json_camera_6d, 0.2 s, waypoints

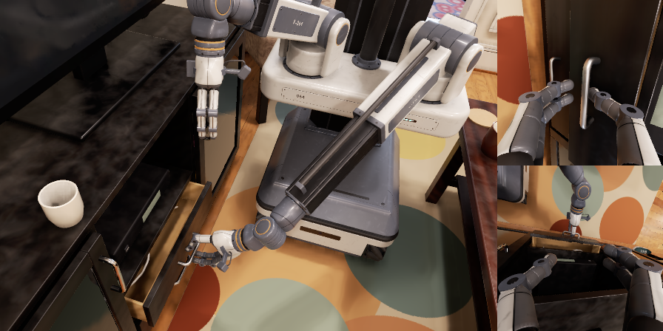R -85 -91 815, -5 88 46, 1 46 -89, 70, tips 0 -44 146, 12 43 147, -12 43 147. L -151 244 1052, -83 31 46, -52 -71 -47, 19, tips 0 19 145, 12 -17 147, -12 -17 147. Camera 960, 6 -71 -71
{"right": {"position": [-0.085, -0.091, 0.815], "rotation": [0.999, 0.040, 0.035, 0.013, 0.465, -0.885], "gripper": 0.070, "thumb": [0.000, -0.044, 0.146], "index": [0.012, 0.043, 0.147], "middle": [-0.012, 0.043, 0.147]}, "left": {"position": [-0.151, 0.244, 1.052], "rotation": [-0.185, 0.629, -0.755, -0.519, -0.715, -0.468], "gripper": 0.019, "thumb": [0.000, 0.019, 0.145], "index": [0.012, -0.017, 0.147], "middle": [-0.012, -0.017, 0.147]}}

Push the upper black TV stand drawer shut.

{"right": {"position": [-0.089, -0.110, 0.803], "rotation": [0.998, 0.047, 0.031, 0.006, 0.452, -0.892], "gripper": 0.070, "thumb": [0.000, -0.044, 0.146], "index": [0.012, 0.043, 0.146], "middle": [-0.012, 0.043, 0.147]}, "left": {"position": [-0.178, 0.235, 1.058], "rotation": [-0.186, 0.628, -0.756, -0.517, -0.717, -0.468], "gripper": 0.025, "thumb": [0.000, 0.025, 0.147], "index": [0.012, -0.017, 0.147], "middle": [-0.012, -0.017, 0.147]}}
